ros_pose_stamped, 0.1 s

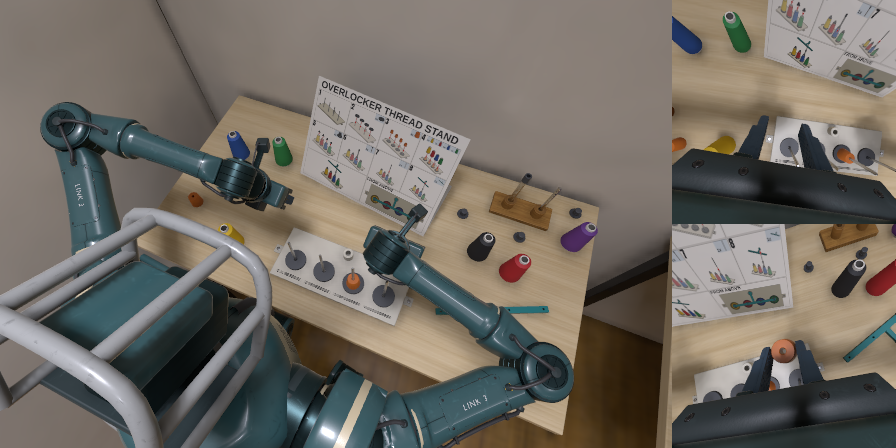R 431 -155 193, 50 -1 -87, 0 -100 1, 32. L 409 143 216, 40 0 -92, 0 -100 0, 43. Base. Camera 98 -213 963, 37 24 -90, 46 -88 -5
right_pose: {position: {x: 0.4315, y: -0.1551, z: 0.1927}, orientation: {x: 0.966, y: 0.001, z: 0.257, w: 0.004}}
right_gripper: {position: 0.0325}
left_pose: {position: {x: 0.4091, y: 0.1427, z: 0.2164}, orientation: {x: 0.979, y: 0.002, z: 0.205, w: 0.000}}
left_gripper: {position: 0.0427}
base: {forward: 0.0000, left: 0.0000, turn_left: 0.000}

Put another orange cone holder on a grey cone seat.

right_pose: {position: {x: 0.4314, y: -0.1554, z: 0.1928}, orientation: {x: 0.966, y: 0.001, z: 0.257, w: 0.004}}
right_gripper: {position: 0.0000}
left_pose: {position: {x: 0.4090, y: 0.1426, z: 0.2166}, orientation: {x: 0.979, y: 0.003, z: 0.205, w: 0.000}}
base: {forward: -0.0471, left: -0.0037, turn_left: 0.000}
